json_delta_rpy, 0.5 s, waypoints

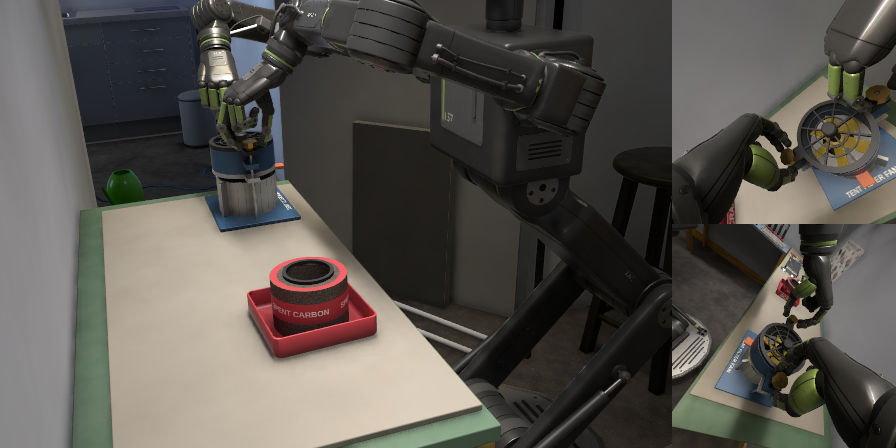R 480 -232 167, -1 0 -100, 12 99 0, 29, tips 15 24 124, 23 68 125, 7 69 125, -10 40 66, -21 39 60. L 475 -72 169, 0 -1 -100, -100 3 0, 28, tips 15 -25 125, 24 -68 125, 7 -69 125, -10 -40 66, -21 -39 59. Base. Camera 672 1103 486, -26 -89 -38, -95 30 -4

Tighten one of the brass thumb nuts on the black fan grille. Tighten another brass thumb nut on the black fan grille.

{"right": {"position": {"x": -0.2, "y": 0.5, "z": 0.6}, "rotation": {"roll": 0.1, "pitch": 0.1, "yaw": 9.5}, "grip": 0.07, "thumb": {"thumb_x": 0.1, "thumb_y": 6.9, "thumb_z": -0.8}, "index": {"index_x": 0.2, "index_y": -6.6, "index_z": -0.7}, "middle": {"middle_x": 0.0, "middle_y": -6.6, "middle_z": 0.0}, "ring": {"ring_x": -0.1, "ring_y": 0.3, "ring_z": -0.5}, "little": {"little_x": 0.3, "little_y": -0.1, "little_z": 0.1}}, "left": {"position": {"x": -0.1, "y": 0.5, "z": -0.2}, "rotation": {"roll": 0.1, "pitch": 0.1, "yaw": 9.5}, "grip": 0.04, "thumb": {"thumb_x": 2.6, "thumb_y": -25.3, "thumb_z": -6.9}, "index": {"index_x": -1.8, "index_y": 13.0, "index_z": -2.7}, "middle": {"middle_x": -0.3, "middle_y": 11.9, "middle_z": -3.0}, "ring": {"ring_x": 0.0, "ring_y": 0.0, "ring_z": -3.0}, "little": {"little_x": 1.0, "little_y": 0.0, "little_z": -3.0}}}
